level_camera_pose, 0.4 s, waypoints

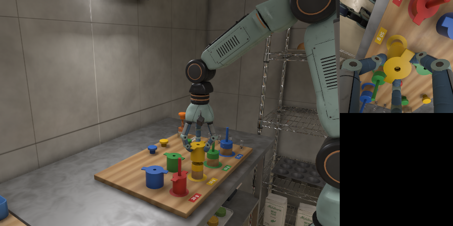R 97 341 832, 0 100 0, -83 0 56, 43, tips 0 -28 146, 26 16 146, -26 15 146. Base. Camera 477, 0 26 97, 100 0 0
R524585458500600500417500556043t500500500i500500500m500500500 B500500500

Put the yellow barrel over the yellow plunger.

R524587458500600500417500556028t500513495i484490493m516490493
